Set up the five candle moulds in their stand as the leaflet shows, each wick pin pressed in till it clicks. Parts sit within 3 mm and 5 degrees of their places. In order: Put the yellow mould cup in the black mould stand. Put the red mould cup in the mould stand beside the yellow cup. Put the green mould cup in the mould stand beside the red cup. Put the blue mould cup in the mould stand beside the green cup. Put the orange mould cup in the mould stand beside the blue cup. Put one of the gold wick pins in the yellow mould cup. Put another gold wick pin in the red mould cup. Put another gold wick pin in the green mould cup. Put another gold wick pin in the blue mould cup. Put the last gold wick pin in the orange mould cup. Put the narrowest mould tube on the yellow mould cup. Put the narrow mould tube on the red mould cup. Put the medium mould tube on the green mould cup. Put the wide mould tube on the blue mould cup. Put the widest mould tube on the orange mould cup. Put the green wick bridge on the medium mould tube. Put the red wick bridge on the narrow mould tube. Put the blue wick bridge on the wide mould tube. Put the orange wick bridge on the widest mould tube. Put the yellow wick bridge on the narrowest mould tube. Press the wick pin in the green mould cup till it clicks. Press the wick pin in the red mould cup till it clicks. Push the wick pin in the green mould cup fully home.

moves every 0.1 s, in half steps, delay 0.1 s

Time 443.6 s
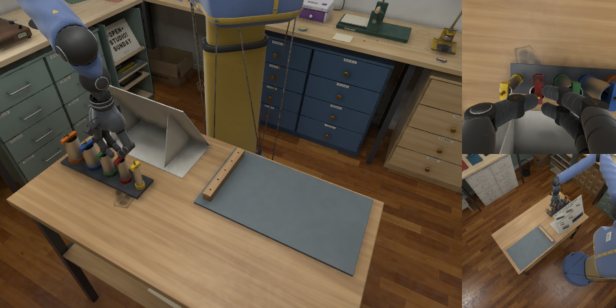C544 R418678437500600501411500545008t500485671i515515676m485516676e347550506

Rt500494504
Rt500494504i500502502
hold
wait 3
R502506502
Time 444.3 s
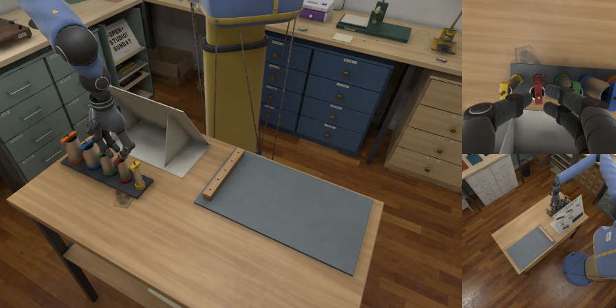C544 R418678437500600501411500545019t500478677i515518678m485518678e347550506

R500514502
R500512502
R502506502
hold
